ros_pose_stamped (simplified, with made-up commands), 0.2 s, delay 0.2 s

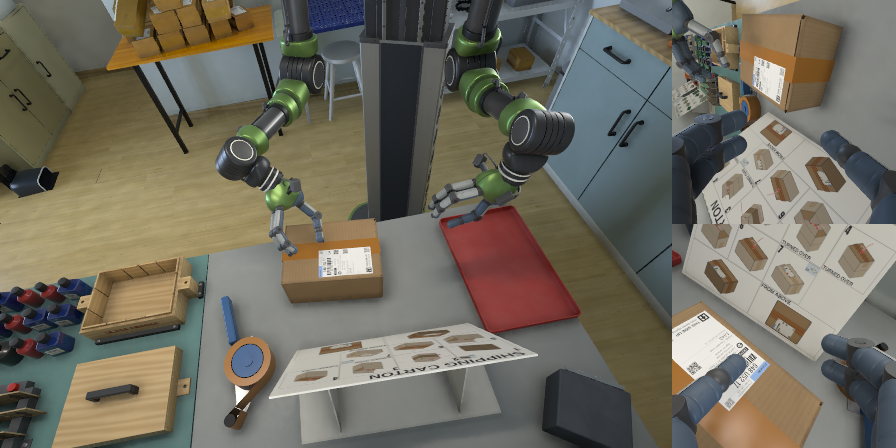R 534 -55 991, 57 61 -55, 82 -44 37, 61, tips 0 -40 146, 12 38 146, -12 38 147. L 395 224 1018, 39 -69 -61, -29 53 -80, 59, tips 0 39 146, 12 -38 146, -12 -38 147. Base. Camera 884 228 1611, -53 -30 -79, -36 93 -11
right_pose: {position: {x: 0.5344, y: -0.0551, z: 0.9914}, orientation: {x: -0.708, y: -0.521, z: -0.469, w: 0.087}}
right_gripper: {position: 0.0608}
right_thumb: {thumb_x: 0.0000, thumb_y: -0.0400, thumb_z: 0.1458}
right_index: {index_x: 0.0115, index_y: 0.0380, index_z: 0.1463}
right_middle: {middle_x: -0.0115, middle_y: 0.0378, middle_z: 0.1465}
left_pose: {position: {x: 0.3948, y: 0.2245, z: 1.0181}, orientation: {x: -0.225, y: 0.867, z: -0.430, w: 0.112}}
left_gripper: {position: 0.0593}
left_thumb: {thumb_x: 0.0000, thumb_y: 0.0387, thumb_z: 0.1455}
left_index: {index_x: 0.0115, index_y: -0.0376, index_z: 0.1464}
left_middle: {middle_x: -0.0115, middle_y: -0.0377, middle_z: 0.1466}
base: {forward: 0.0000, left: 0.0000, turn_left: 0.000}

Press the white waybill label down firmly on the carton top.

right_pose: {position: {x: 0.4970, y: -0.0688, z: 1.0326}, orientation: {x: -0.707, y: -0.521, z: -0.469, w: 0.088}}
right_gripper: {position: 0.0607}
right_thumb: {thumb_x: 0.0000, thumb_y: -0.0398, thumb_z: 0.1458}
right_index: {index_x: 0.0115, index_y: 0.0384, index_z: 0.1464}
right_middle: {middle_x: -0.0115, middle_y: 0.0376, middle_z: 0.1465}
left_pose: {position: {x: 0.3951, y: 0.2241, z: 1.0178}, orientation: {x: -0.225, y: 0.867, z: -0.429, w: 0.112}}
left_gripper: {position: 0.0596}
left_thumb: {thumb_x: 0.0000, thumb_y: 0.0390, thumb_z: 0.1456}
left_index: {index_x: 0.0115, index_y: -0.0380, index_z: 0.1464}
left_middle: {middle_x: -0.0115, middle_y: -0.0381, middle_z: 0.1467}
base: {forward: -0.0001, left: 0.0001, turn_left: 0.000}
